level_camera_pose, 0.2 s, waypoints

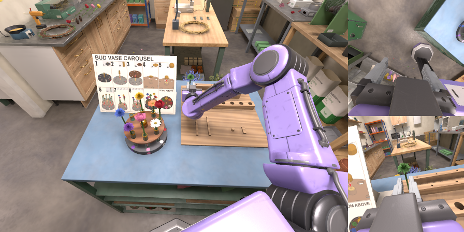R 89 503 638, 4 17 98, 100 0 -4, 18. L -543 192 49, 0 100 0, 92 0 38, 94. Base. Head -23 50. Camera 635, 0 76 65, 100 0 0
R522626410504517598600500496018 L364548262500600500592500538094 B500500500 E500500

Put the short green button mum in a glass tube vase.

R522627416
